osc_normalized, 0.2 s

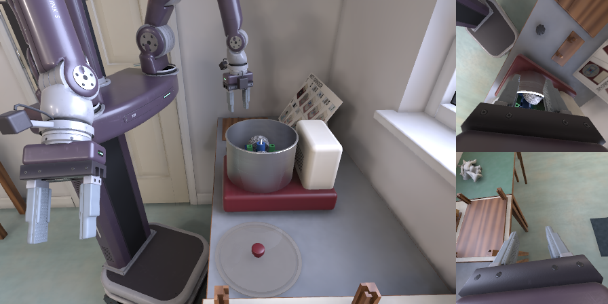R 310 -463 349, 31 -63 -71, -90 -44 0, 56. L 340 231 265, 2 0 -100, 72 69 1, 49. Base. Camera 613 -611 628, -30 79 -53, 94 34 -2

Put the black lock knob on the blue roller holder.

[0.000, 0.000, 0.000, 0.000, 0.000, 0.000, -0.18, -0.112, 0.168, -0.051, -0.014, 0.000, 0.511, -0.11, 0.000, 0.000, 0.000]
